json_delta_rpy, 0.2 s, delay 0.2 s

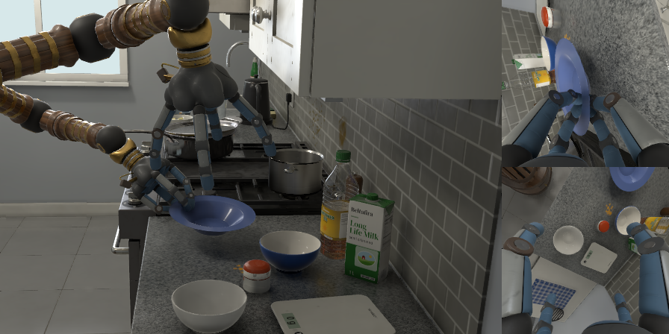R 676 -377 354, 20 11 -97, 94 -31 16, 195, tips 0 -110 179, 109 0 179, 0 109 179, -109 0 179. L 702 87 80, 65 -49 -59, -75 -31 -58, 3, tips 0 9 178, 14 -2 177, 3 -14 178, -10 0 179. Camera 434 -1496 659, 26 92 -28, 96 -27 3

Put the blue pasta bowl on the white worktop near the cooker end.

{"right": {"position": {"x": -0.1, "y": 0.0, "z": 0.0}}, "left": {"position": {"x": -3.0, "y": -0.6, "z": -14.7}, "grip": 0.00, "index": {"index_x": 1.0, "index_y": 0.9, "index_z": 1.0}, "middle": {"middle_x": -1.1, "middle_y": -0.1, "middle_z": 0.1}, "ring": {"ring_x": -0.9, "ring_y": 1.0, "ring_z": 1.9}}}
